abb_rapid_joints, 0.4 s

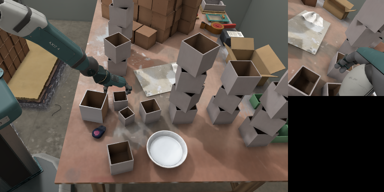R joints -74 40 104 0 21, 203 583 961, -20 8 -98, 54 84 -5, 86, tips 15 -3 124, 21 98 126, 4 97 125. Torso joints 711. Base. Camera 775 180 1709, -46 48 -74, 65 75 8
MoveAbsJ [-73.7,39.7,104.4,-0.2,20.9], vmax, fine, tool0;
g_MoveTo 85.9;
Set_thumb [15.2,-3.5,124.2];
Set_index [21.1,97.6,125.7];
Set_middle [4.2,97.3,125.3];
Set_torso [711.4];
Set_base [0.0,0.0,0.0];

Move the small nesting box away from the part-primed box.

MoveAbsJ [-75.6,44.2,101.7,-3.4,22.3], vmax, fine, tool0;
g_MoveTo 85.8;
Set_thumb [15.3,-3.0,124.4];
Set_middle [4.1,97.1,125.2];
Set_base [0.2,0.0,0.0];
